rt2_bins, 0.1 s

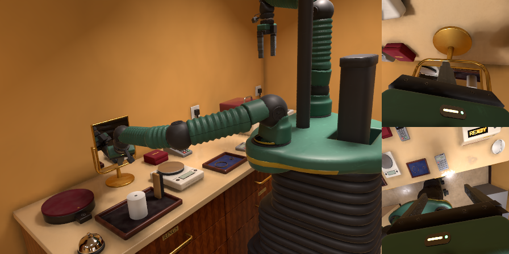R 333 -282 1404, 0 0 -100, 0 -100 0, 110. L 735 392 983, 66 -26 -71, 37 93 0, 0. Base. Camera -391 1051 1492, 67 -69 -28, -73 -68 -9

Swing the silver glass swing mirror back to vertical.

0 128 128 128 128 128 128 0 115 128 133 128 128 128 255 128 128 128
